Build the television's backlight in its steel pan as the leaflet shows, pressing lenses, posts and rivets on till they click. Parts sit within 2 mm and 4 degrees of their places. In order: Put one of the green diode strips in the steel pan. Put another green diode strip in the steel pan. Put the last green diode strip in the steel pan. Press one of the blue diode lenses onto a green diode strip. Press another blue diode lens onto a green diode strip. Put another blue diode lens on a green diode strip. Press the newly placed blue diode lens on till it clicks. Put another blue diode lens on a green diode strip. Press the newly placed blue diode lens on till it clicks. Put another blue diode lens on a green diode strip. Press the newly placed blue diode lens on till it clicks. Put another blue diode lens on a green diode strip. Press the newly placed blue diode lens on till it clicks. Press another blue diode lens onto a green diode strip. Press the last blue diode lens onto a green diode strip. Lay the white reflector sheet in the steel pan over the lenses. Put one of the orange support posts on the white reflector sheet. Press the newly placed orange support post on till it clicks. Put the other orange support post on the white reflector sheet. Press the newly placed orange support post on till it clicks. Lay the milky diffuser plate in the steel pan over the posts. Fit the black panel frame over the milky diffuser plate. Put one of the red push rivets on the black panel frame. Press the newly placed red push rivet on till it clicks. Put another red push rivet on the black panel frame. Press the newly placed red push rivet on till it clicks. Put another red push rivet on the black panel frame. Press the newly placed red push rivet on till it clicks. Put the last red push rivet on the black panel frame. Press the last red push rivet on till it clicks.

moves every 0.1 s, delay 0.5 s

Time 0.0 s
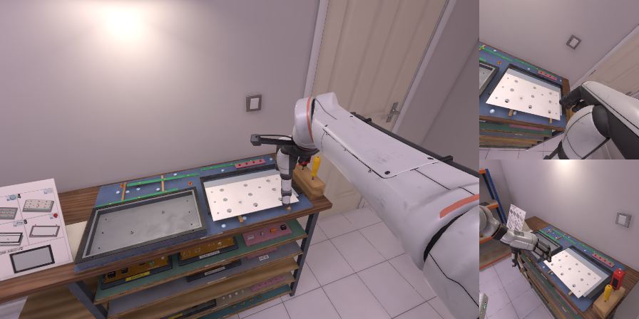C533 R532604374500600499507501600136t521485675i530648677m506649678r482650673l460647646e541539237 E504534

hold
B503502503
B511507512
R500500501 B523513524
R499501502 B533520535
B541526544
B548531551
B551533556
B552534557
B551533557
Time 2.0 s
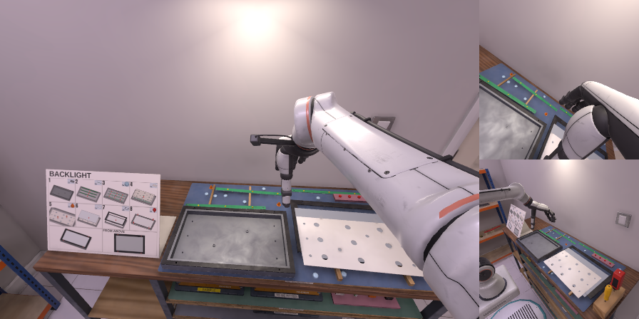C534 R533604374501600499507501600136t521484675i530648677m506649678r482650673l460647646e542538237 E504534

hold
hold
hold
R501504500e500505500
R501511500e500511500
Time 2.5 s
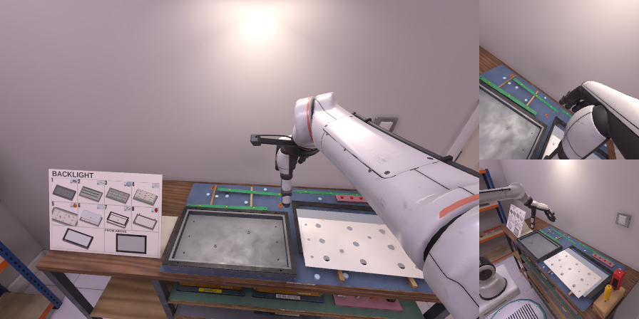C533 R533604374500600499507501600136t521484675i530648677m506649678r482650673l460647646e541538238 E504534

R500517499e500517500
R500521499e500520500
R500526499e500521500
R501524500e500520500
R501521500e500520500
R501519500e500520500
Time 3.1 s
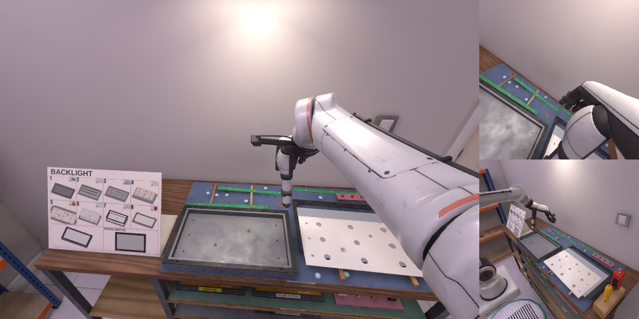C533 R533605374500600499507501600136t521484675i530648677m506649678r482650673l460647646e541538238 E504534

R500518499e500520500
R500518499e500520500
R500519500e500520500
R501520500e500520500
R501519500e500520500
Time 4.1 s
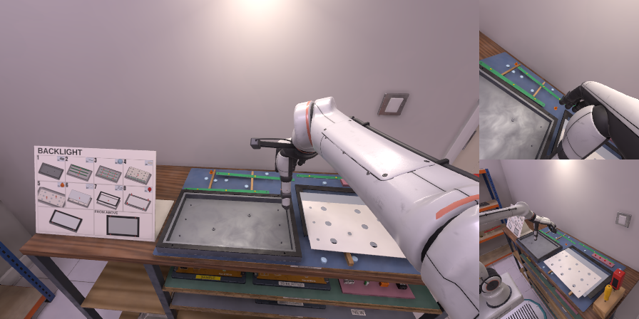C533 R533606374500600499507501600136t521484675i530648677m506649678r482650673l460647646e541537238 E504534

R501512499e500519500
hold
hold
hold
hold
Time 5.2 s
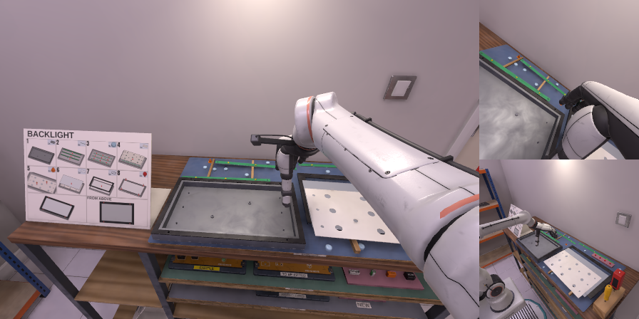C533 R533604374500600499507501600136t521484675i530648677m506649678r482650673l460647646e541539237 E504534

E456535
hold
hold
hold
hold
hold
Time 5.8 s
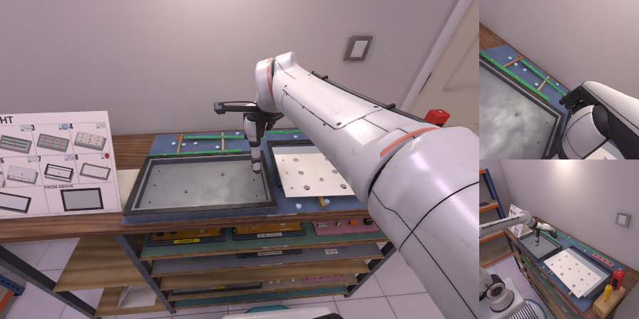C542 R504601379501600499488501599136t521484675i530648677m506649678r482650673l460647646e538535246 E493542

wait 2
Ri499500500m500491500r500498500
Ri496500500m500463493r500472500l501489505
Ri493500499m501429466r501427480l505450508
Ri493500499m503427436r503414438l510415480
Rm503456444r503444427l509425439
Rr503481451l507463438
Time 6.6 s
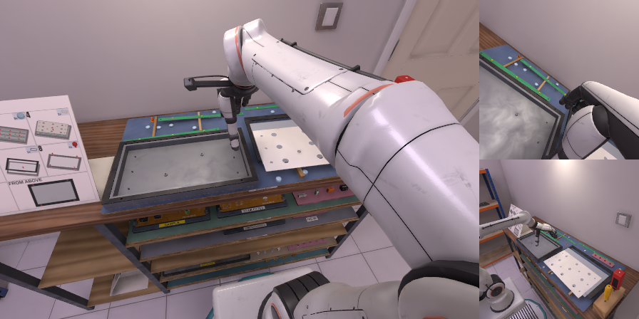C546 R492600380501600499480501598136t521484675i530648677m506649678r482650673l460647646e537534250 E489546

Rm501497490r501498485l501496461
Rm500500493r500500497l500501491
Rm500500494r500500497l501500497
Rr500500497l500500498
R499500503t500505501i500487502r500501495l500501496
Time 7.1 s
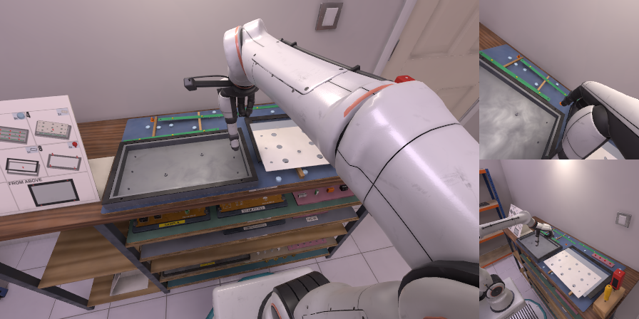C546 R492600380501600499480501598100t521484675i522648676m508563615r485557606l471554609e537534250 E489546

R496500507t500511501i500482502
R494500511501500501500t500512501i500483501
R493499514t500513500i500487500
R492499516t500512500i500487500
R491500518501500501500t500513500i500487500
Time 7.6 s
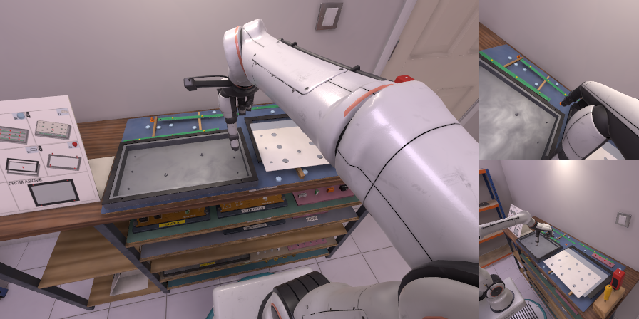C546 R492600380501600499480501598099t521484675i522648676m509562606r486556597l470555587e537534250 E489546

R490500519502500501500t500513500i500487495
R490499520t500512500i500488488
R489499520502500501500t500510499i502488480
R489500520t500509494i502489484
R490499519502500501500t500510486i502490491
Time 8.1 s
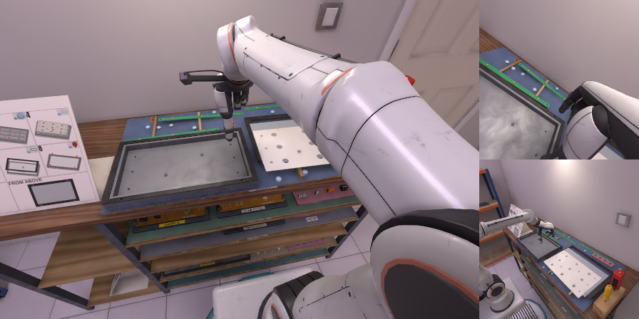C546 R488600387500600500480500598066t522504676i522621678m509562605r486557594l470556584e535533257 E489546

R490499519502500501500t500509483i501490498
R490499519502501502500t500505489i501495500
R490500520502501502500t501507491i500495500
R490499520502500501500t502511495i500497500
R490499519502500501500
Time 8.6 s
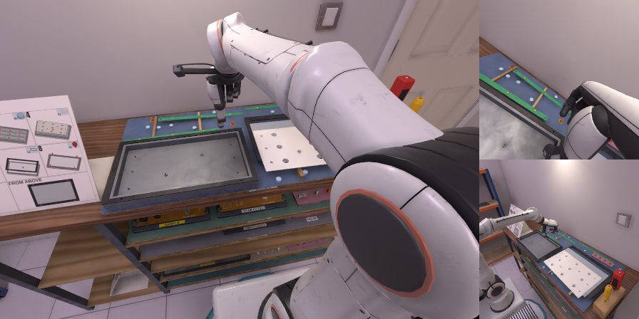C546 R482600398499600502480498598037t522522673i524599657m509562605r486557594l470556584e531532267 E489546

R490499519502500501500t501508499
R490499519502500501500t500503500
R489500520502500501500t500501500
R489501520502500501500t500502500
R490503519502500501500t501503498i501494498m500500499r500500499l500500499
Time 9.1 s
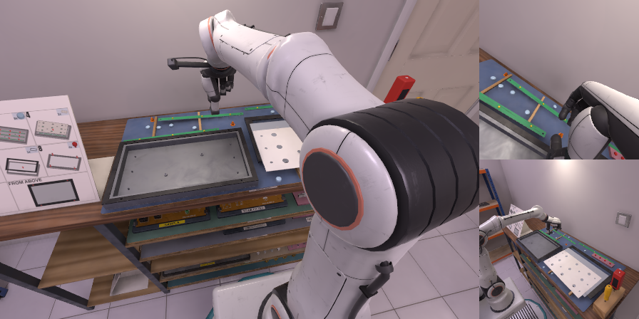C546 R476600410497600504481495598018t523537655i524591657m509562605r486557594l470556584e527533278 E489546

R490504518502500502500t500501500i500499500m500500501r500500499l500500501
R490505518502500502500t501504498i501495498m500500499r500500499l500500499
R491507518t500500501i499502501m500500501r500500501l500500501
R491510517502501501500
R492512515
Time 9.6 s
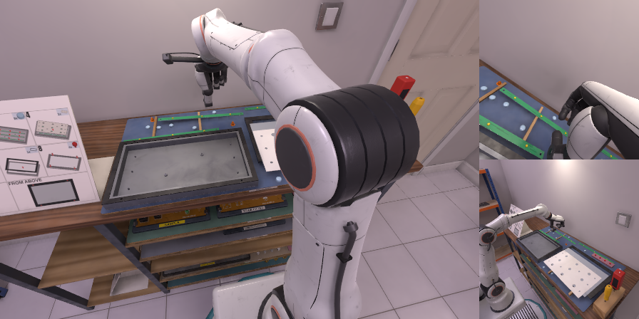C546 R470600421496600506481493598012t524542655i525590657m509562605r486557594l470556584e523535288 E489546

R493514513502500501500i500501500
R494517512502500501500
R495518510
R497519508
R498519506
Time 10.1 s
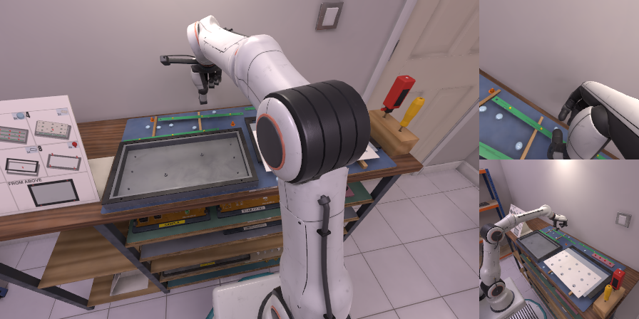C546 R464605431494599508481491598009t524544654i525589657m509561605r486557594l469556585e519539297 E489546

R499519504501500501500
R499517502
R500515501
R500513500
R501510499
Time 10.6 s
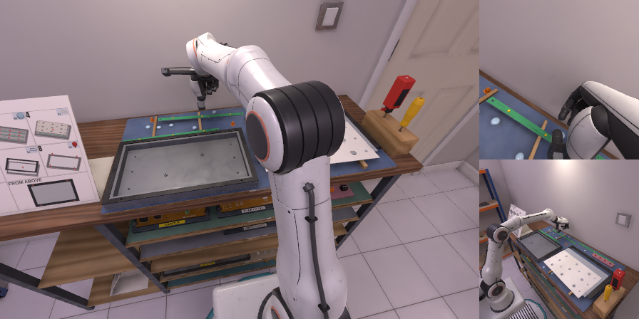C546 R461615437494599510481489598010t524544655i525590656m509561606r486557594l469556585e516542304 E489546

R501506499
hold
hold
hold
hold
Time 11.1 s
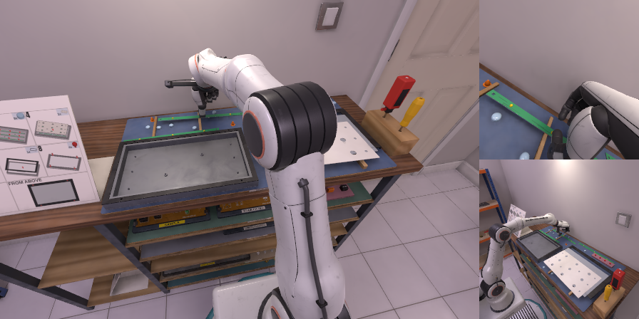C546 R460625438493599510481489598010t524544655i525590656m509561606r486557594l469556585e515544306 E489546

hold
R502498499
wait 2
R501499499
hold
R501500499
R500506499
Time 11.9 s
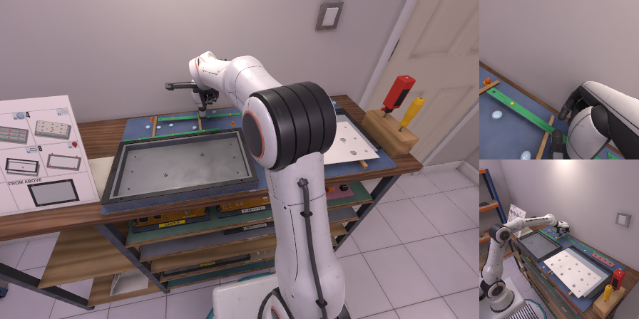C546 R460626438493599511481488598010t524544655i525590656m509561606r486557594l469556585e515544306 E489546

R500512499
R501514499
R501510499
R501506499
R501503499
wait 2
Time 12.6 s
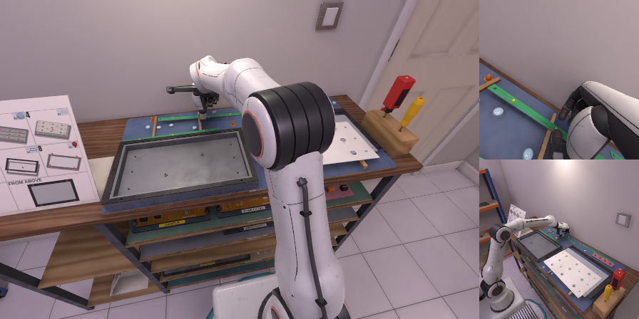C546 R460629438493599510481489598010t524544655i525590656m509561606r486557594l469556585e515544307 E489546

Rt500505500i500495500
hold
Ri501495500
Rt500503500i501495500
Ri501495500
Rt500502500i500495500
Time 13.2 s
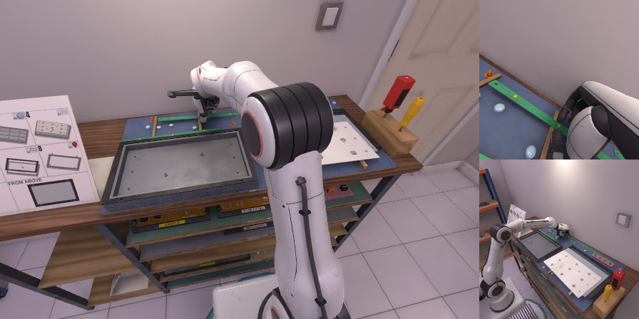C546 R460632438493599510482488598010t524544655i525590656m509561606r486557594l469556585e514544308 E489546

Rt500499499i500498499r500500499
Rt500503498i500496497m500501497r500501497l501500498
Rt501506497i501493496m500499495r500500496l501501496
Rt501508497i501493496m500500495r500500496
Rt501509497i502492496m500500495r500500496l501501496
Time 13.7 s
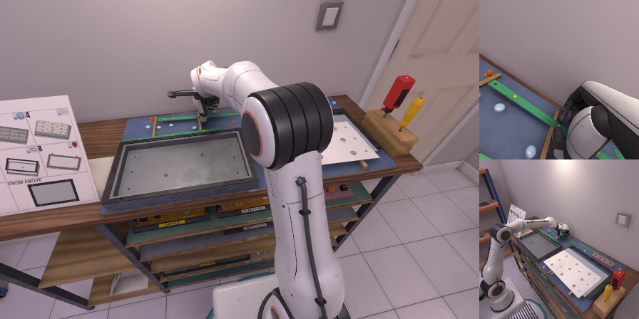C546 R460632438493599510481488598001t525549655i526583657m509561605r486557594l469556585e514544308 E489546

Rm500500495r500500496l501501497
Rm500500496r500500496l501501497
Ri501491496m500500496r500501496l500501497
Rm500500496r500501496l500501497
R500498499m500500496r500501496l500501497
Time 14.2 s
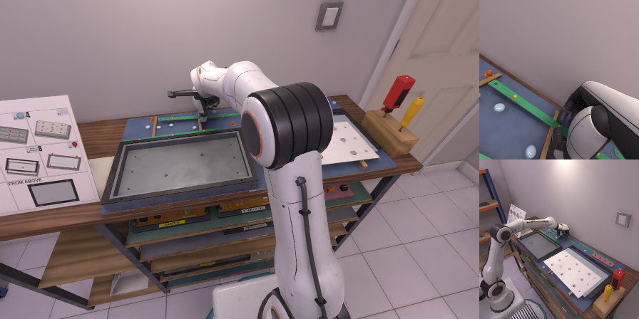C546 R460632438493599510481488598002t524549654i526582657m509561600r486557590l470557581e514544308 E489546

R501495499m500501496r499501496l500501497
R500489496501500500500
R499480490502500500500
R496477477503500500500m500502499r500502499l500500499
R494479462504500500500
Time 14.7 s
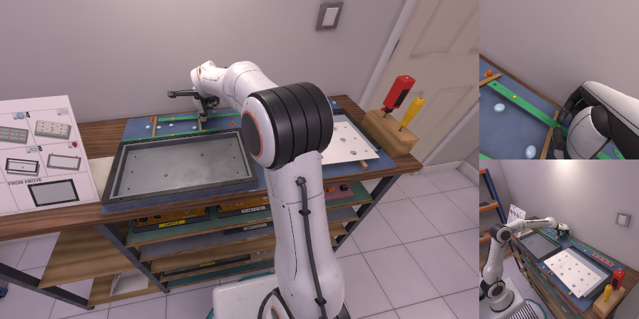C546 R460632438493599510481488598001t524549655i526582657m509562594r486558584l470558576e514544308 E489546

R491486451505500500500
R491492447505500499500
R491497446504500499500
R490500446504500499500
R490505447504500499500
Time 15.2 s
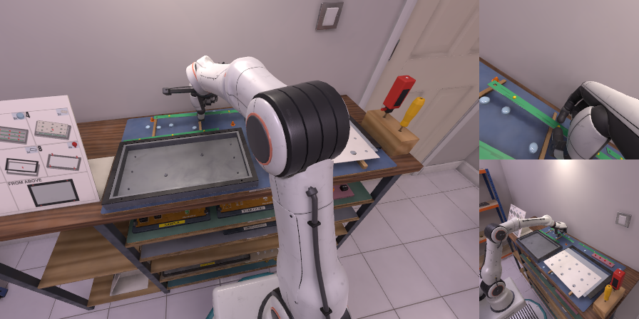C546 R459624431493599514482485597003t524549655i526582657m509564589r486560580l469559573e516541301 E489546

R491510449504500500500
R493515458503500500500
R495520472
R497519485500500500500
hold
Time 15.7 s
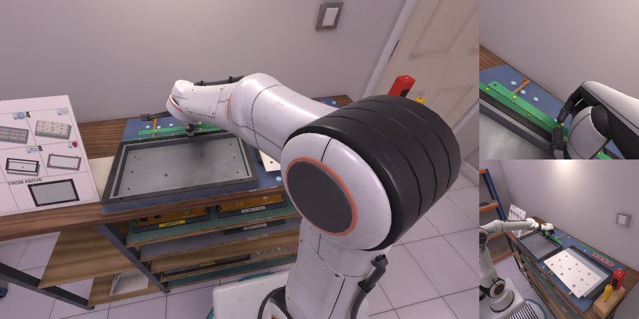C546 R453621404494597525482474595003t524549655i526582657m509564589r486560580l469559573e524533278 E489546

R501502499
hold
hold
hold
hold
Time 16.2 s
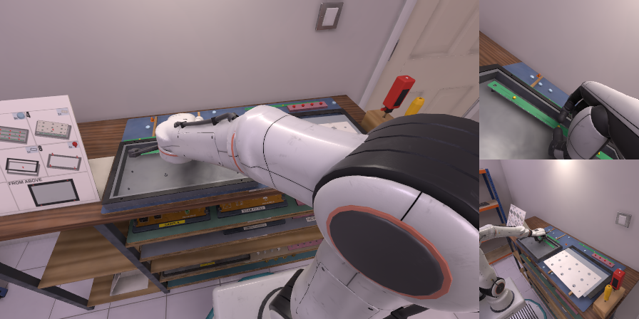C546 R450629388494595531482469593003t524549655i526582657m509564589r486560580l469559573e529532270 E489546

R501500500
hold
hold
hold
R502501500
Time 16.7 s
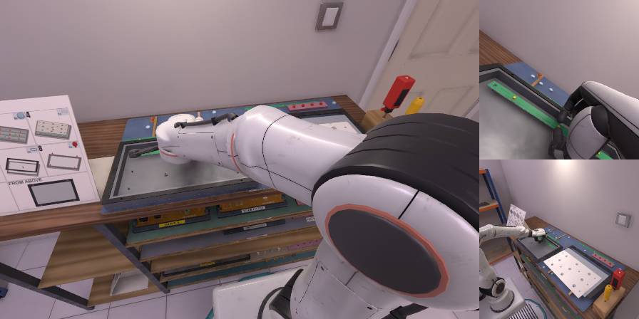C546 R450629388494595530482470593003t524549655i526582657m509564589r486560580l469559573e528532270 E489546

R502502501500500501500
R501502501
R500501500
R500501499
Rt501507496i501494497r500501499
Rt500502499i500498499
R501499500t500499500i500501500r500499500
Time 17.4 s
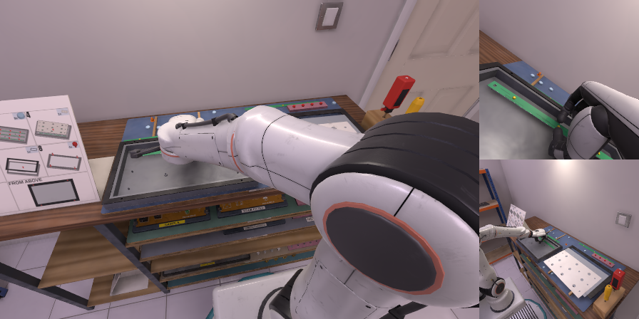C546 R451630388493595530482470594003t524549655i526582657m509564589r486560580l469559573e528532270 E489546

Rt500498500r500499500
Ri500502500
Rt500499500i500503500m500499503r500499502l500499502
Ri499503500m500498509r500498506l501498505
R501497499m500497511r500499505l500499504
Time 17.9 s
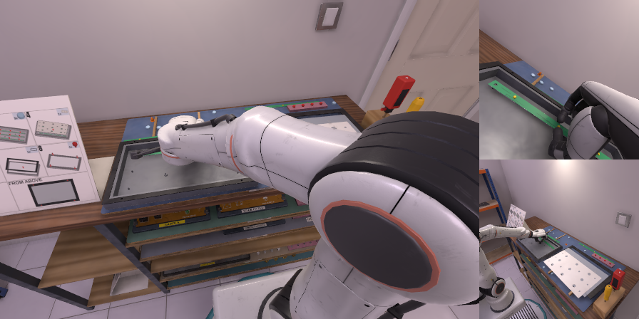C546 R450631388493595530482470594003t524549655i526582657m509564589r486561579l469559573e528532271 E489546

R501494499t500499500i500502500m500499510r500499509l501498507
R501489498t500497499i500504499m500500507l500500505
R501486498m500500503r500499506
R501490498t500498500m500500503l501500502
Rr500500502
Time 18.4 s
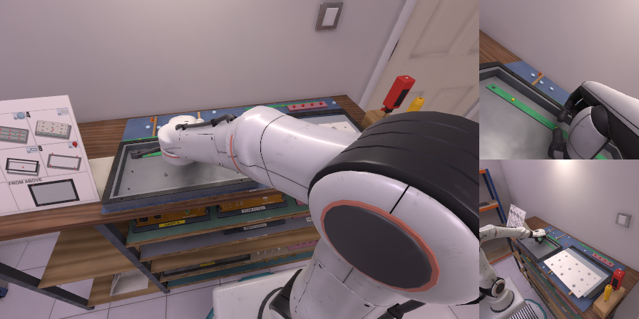C546 R450631388493595530482470594006t524547655i525586657m509562595r486558584l469557576e528532271 E489546

Rl501499502
R501499500
Rl500499502
R501499500499499500500t500503500i500498500
R501497502495499499500t500505500i500495500
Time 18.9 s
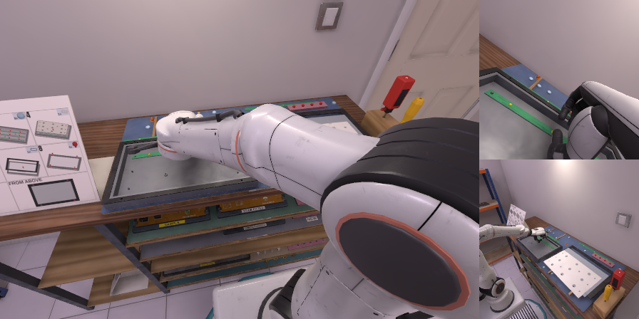C546 R450626388493595530482469593010t524544654i525590656m509561604r486557592l469557582e530532269 E489546

R501494503491498498500
R499493504490494498500t500500499i500499500
R498493506490491498500t500502499i500498499m500500498r499500499l501500498
R497494507491489498500t500501500i500499500m499500500r499500501l501500500
R496495507493487498500t500501499i500497499m500500499r499500500l500500499
R495495508495486498500t500500501i500499501m500500501r500500501l500500501
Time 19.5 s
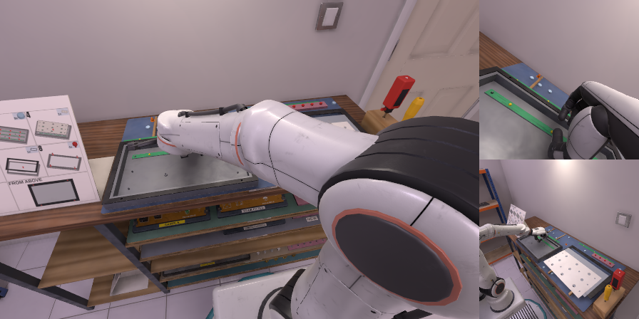C546 R451625388494597525481474595005t524547655i525587656m509561605r486557593l470555585e529532269 E489546

R495495508496484498500t500502499i500498499m500501500r500500499l500500499
R495497508496483498500t500499501i500500501m500501501r500500501l501500501
R495497508497482498500t500499500
R495498508498482499500t500499501r500500501
R495498508499482500500
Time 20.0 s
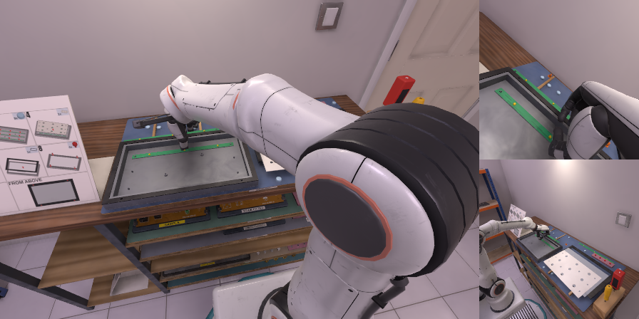C546 R449623390496600508462491592003t524549654i525585656m509561604r485557593l470555584e526533274 E489546

R496499508499483500500
R495499507500483500500
R495499507500482500500
R495499508500482500500
R496499508500483500500
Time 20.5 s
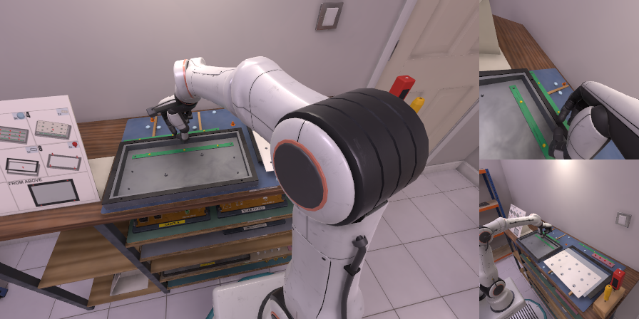C546 R445622395499600501434499575004t524549655i525585657m509562605r486557594l470555585e522534284 E489546

R496499507500483500500
R495500507500482500500
R495500508500482500500
R495501508500483500500
R495501507500483500500
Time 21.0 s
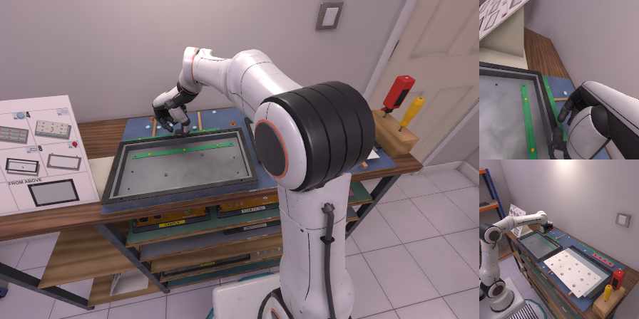C546 R442622399500600500413500549003t524549655i525585657m509562605r486557594l470555585e518538294 E489546

R495501507499483500500
R496502507499483500500
R496504507500484500500
R497506505500487500500
R498507503500491500500
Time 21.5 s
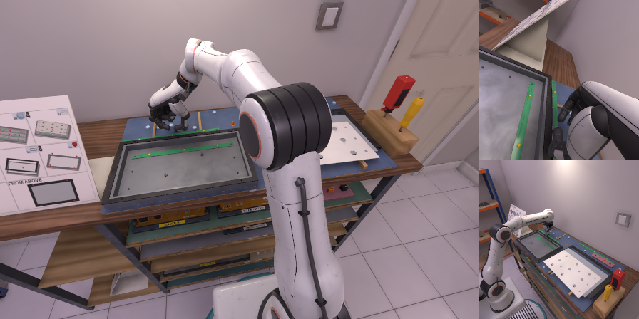C546 R439622404500600500401500517003t524549655i525585657m509562605r486557594l470555585e514544307 E489546

R500504502
R500500500
R501498499500500501500
R501499499
hold
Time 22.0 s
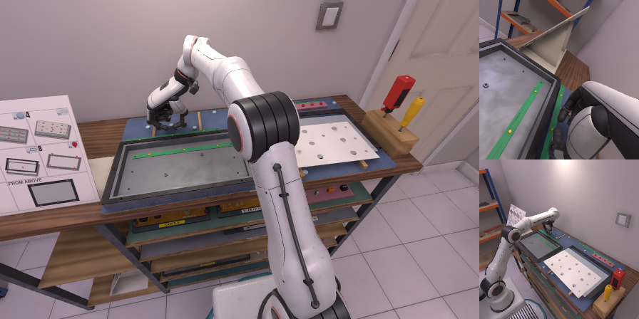C546 R436624407501600500401501488003t524549655i525585657m509562605r486557594l470555585e509554320 E489546

R501501500
R501506500
R501511500
R501512499
R501509499
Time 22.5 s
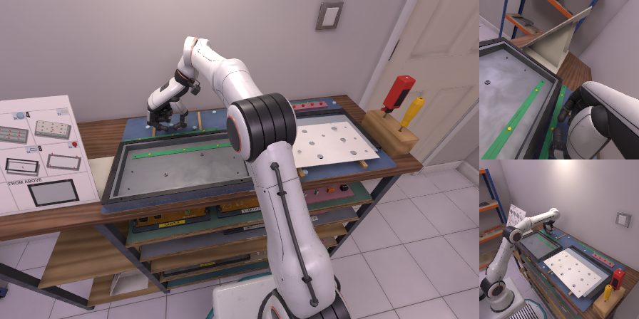C546 R436625408500600500401500486003t524549655i525585657m509562605r486557594l470555585e508556322 E489546

R501506499500500500500
R501503499
hold
Rt500504500i500496500
R501501499t500505500i500495500
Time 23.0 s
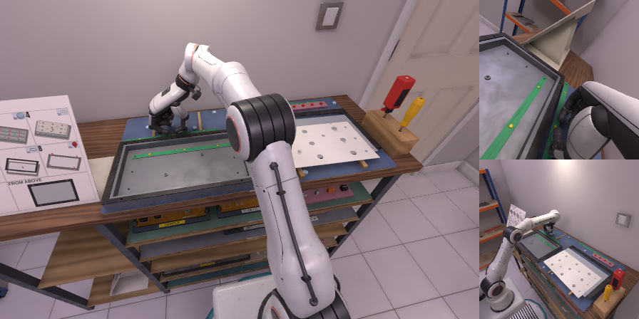C546 R436630408500600500401500486003t524549655i525585657m509562605r486557594l470555585e508556322 E489546

Rt500505500i500495500
Rt500504500i500495500
Rt500503500i501495500
Rt500503500
Rt500499500i500499501
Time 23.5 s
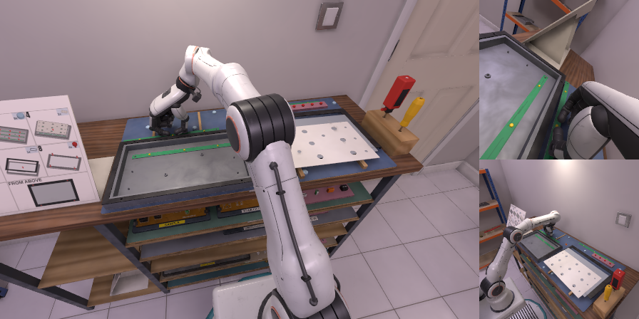C546 R436631408500600500401500486000t524551655i526583657m509562605r486557594l470555585e508557323 E489546

Rt500501499i500499499m500500499r500500498l500500498
R502500501t500502498i500498498m500499495r500500496l501500496
R507500506t500503499i500497499r500500496
R510500513m500500495r500500496l501501496
R506500519m500500495r500500496l501501496
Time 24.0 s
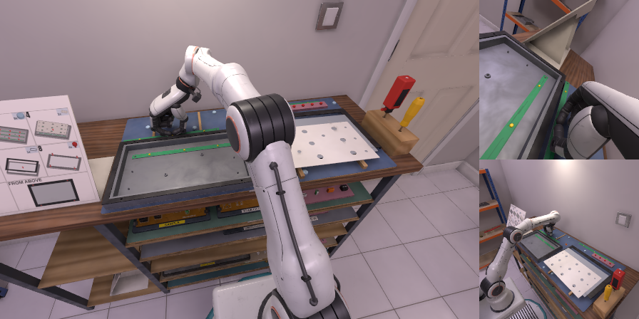C546 R436631408500600500401500486000t524555655i527577657m509562605r486557594l470555585e508557323 E489546

R499500523r500500496
R497501522i500498499m500501496r500501497l500501497
R498501518t500502498i500499499m500501498l500501499
R499501510t500501500i500499500m500500501r500500501l500500501
R500500503t500499500i500501500
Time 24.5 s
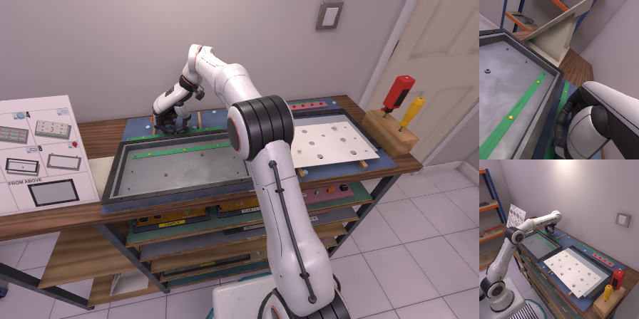C546 R438631412500600500401500486000t524555655i526576656m509562599r486557589l470556580e508558325 E489546

R501500500t500499500m500499502
Rt500497500i500503500m500500501r500500501
Ri499504501
Rt500493501i499508501m500500502r500500502l501499502
Ri498508501m499500503r500500503l500500502
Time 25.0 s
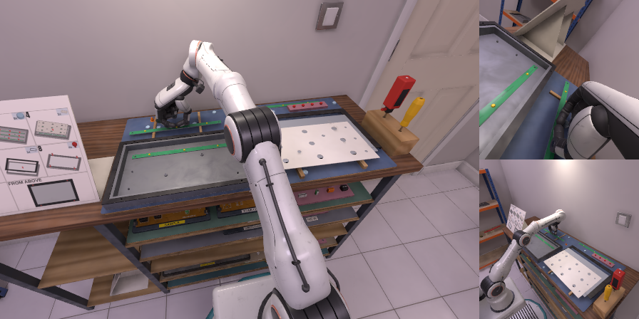C546 R436631420500600499401500486000t524554655i526576656m510562596r486557586l470557578e506570334 E489546

Rt500494500i498508501m499500503l501499503
Ri499506501m499500503r500500503l500500502
R501499499t500494500i499507501m500500503r500500503l500500503
R501496499t500496501i499506502m500500503l500500503
R500494499t500501500m500500503r499500502
R500494499t500503500i500500501m500500503
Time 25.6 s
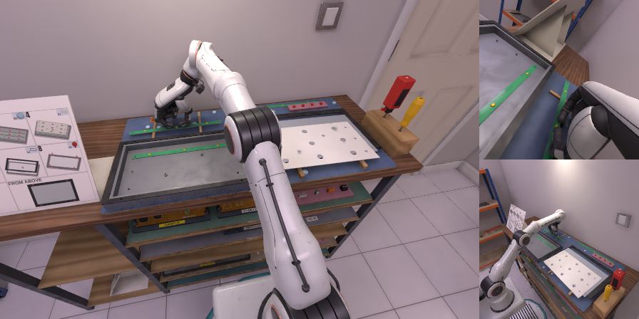C546 R436631420500600500401500486002t524549655i526583656m509562599r486557590l470556580e506569334 E489546

R501497499i500497500
Ri500496499
hold
hold
hold
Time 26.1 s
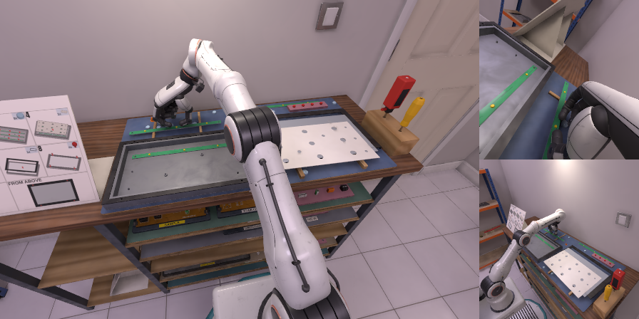C546 R436630420500600500401500486010t524545655i524591657m509561604r486557593l470556584e506569334 E489546

R501498499i500499500
hold
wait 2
R501494499500505500500t500497500i500502500
R501489499500510500500
R501489498500514501500
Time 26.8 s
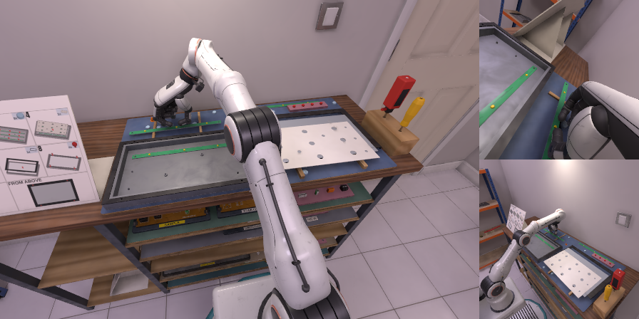C546 R436630420500600500401500486007t524547655i525588657m509561605r486557594l470556585e506569334 E489546

R501493499500517501500
R502495499501518501500
R501496499501517501500
R501496499501517501500
R501497499501518501500
R501497498501518501500
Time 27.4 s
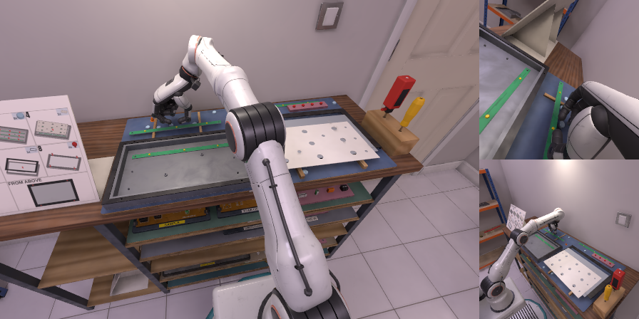C546 R436627420500600499400500499010t524544655i525589657m509562606r486557594l470556585e507564330 E489546

R501498498501517501500
R501499499501517501500
R501499499502517501500
R501498498502517500500
R501498498501517500500
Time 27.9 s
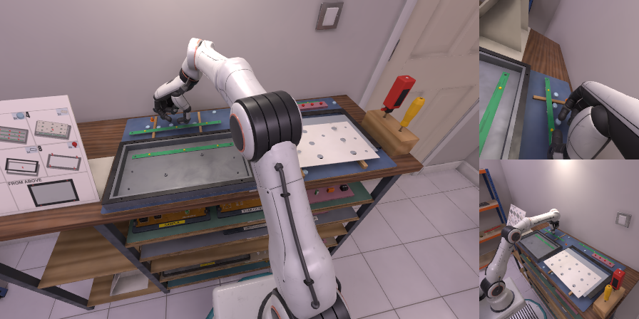C546 R437625420499600500405499532010t524544655i525589657m509562606r486557594l470556585e510553319 E489546

R501499499501517500500
R501500498501518500500
R501498498501517500500
R501498499501517500500
R500499499501517500500
